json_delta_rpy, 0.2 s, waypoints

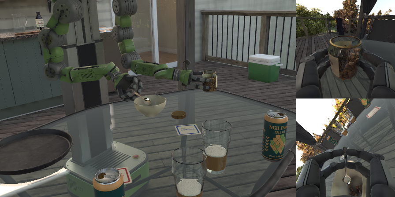R 479 -208 123, 92 -32 -21, -37 -57 -74, 4, tips 18 -11 130, 18 9 131, -18 9 131, -18 -9 131. L 629 183 96, 93 33 -17, 34 -94 0, 66, tips 19 41 146, 18 -42 146, -18 -42 146, -18 40 146. Camera 1283 -1107 518, -60 73 -33, 78 62 -5

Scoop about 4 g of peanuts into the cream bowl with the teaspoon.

{"right": {"position": {"x": 0.2, "y": 0.2, "z": 0.8}, "rotation": {"roll": -0.1, "pitch": -0.5, "yaw": 0.6}, "grip": 0.00, "thumb": {"thumb_x": 0.0, "thumb_y": 2.8, "thumb_z": -1.5}, "index": {"index_x": 0.0, "index_y": -4.3, "index_z": -2.3}, "middle": {"middle_x": 0.0, "middle_y": -3.5, "middle_z": -1.5}, "ring": {"ring_x": 0.0, "ring_y": 5.6, "ring_z": -3.7}}, "left": {"position": {"x": -1.2, "y": 0.8, "z": 1.6}, "rotation": {"roll": 0.2, "pitch": -0.1, "yaw": 0.2}, "grip": 0.41, "thumb": {"thumb_x": -0.1, "thumb_y": -38.8, "thumb_z": -12.0}, "index": {"index_x": 0.0, "index_y": 51.0, "index_z": -18.9}, "middle": {"middle_x": 0.0, "middle_y": 52.0, "middle_z": -19.0}, "ring": {"ring_x": 0.0, "ring_y": -49.8, "ring_z": -18.0}}}
